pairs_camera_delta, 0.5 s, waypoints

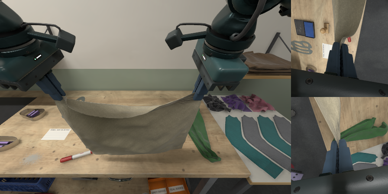R 134 -7 303, 0 64 77, -1 -77 64, 2. L -220 -7 297, -2 64 77, -16 76 -63, 2. Base. Head 0 34. Camera 1204, 0 -83 -56

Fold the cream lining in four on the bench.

R: position x=+9 y=+37 z=-43 rotation rx=-7.8 ry=+0.0 rz=+0.0 grip=-2 | L: position x=-5 y=+36 z=-43 rotation rx=-8.2 ry=-1.0 rz=-1.2 grip=-2 | base forward=+0 left=+0 turn_left=+0.0
